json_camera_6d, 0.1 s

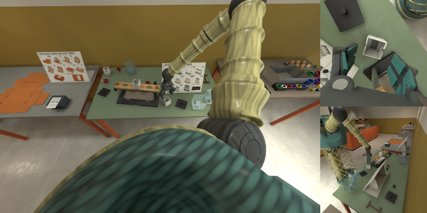R 57 -107 965, 1 54 84, -87 42 -27, 82. Base. Head -34 57. Camera 1636, 0 -54 -84
{"arm": {"position": [0.057, -0.107, 0.965], "rotation": [0.502, 0.724, -0.473, -0.865, 0.423, -0.270], "gripper": 0.082}, "base": [0.000, 0.000, 0.000], "head": [-0.599, 0.999]}

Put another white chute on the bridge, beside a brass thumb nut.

{"arm": {"position": [0.057, -0.102, 0.969], "rotation": [0.502, 0.722, -0.476, -0.865, 0.426, -0.266], "gripper": 0.082}, "base": [0.000, 0.000, 0.000], "head": [-0.597, 0.999]}
